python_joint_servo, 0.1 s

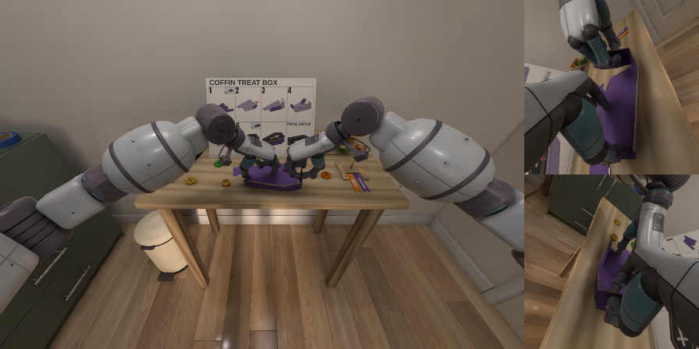R joints 91 47 -49 110 82 -73 -28, 718 -126 45, 15 -2 -99, 23 97 1, 0, tips 23 45 133, 28 63 135, 9 57 78. L joints 98 36 -61 104 70 -66 -16, 761 3 20, 20 2 -98, -31 95 -4, 46, tips 16 -14 151, 21 -106 153, 8 -54 93. Torso joints 305. Base. Head 0 40. Camera 253 0 445, 77 0 -64, 0 -100 0
right.servo_j([1.595, 0.820, -0.857, 1.915, 1.435, -1.278, -0.484])
right.gripper.move(0.000)
right.move_thumb(0.023, 0.045, 0.133)
right.move_index(0.028, 0.063, 0.135)
right.move_middle(0.009, 0.057, 0.078)
left.servo_j([1.704, 0.629, -1.060, 1.823, 1.225, -1.151, -0.273])
left.gripper.move(0.046)
left.move_thumb(0.016, -0.014, 0.151)
left.move_index(0.021, -0.106, 0.153)
left.move_middle(0.008, -0.054, 0.093)
torso.move(0.305)
base.move(0.000, 0.000, 0.000)
head.move(-0.005, 0.699)

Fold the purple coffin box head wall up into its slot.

right.servo_j([1.612, 0.794, -0.868, 1.860, 1.470, -1.312, -0.543])
right.move_thumb(0.026, 0.057, 0.127)
right.move_index(0.030, 0.053, 0.129)
right.move_middle(0.009, 0.056, 0.078)
left.servo_j([1.695, 0.625, -1.070, 1.806, 1.226, -1.147, -0.289])
left.gripper.move(0.047)
left.move_thumb(0.017, -0.012, 0.152)
left.move_index(0.023, -0.104, 0.153)
left.move_middle(0.009, -0.054, 0.093)
head.move(-0.007, 0.699)
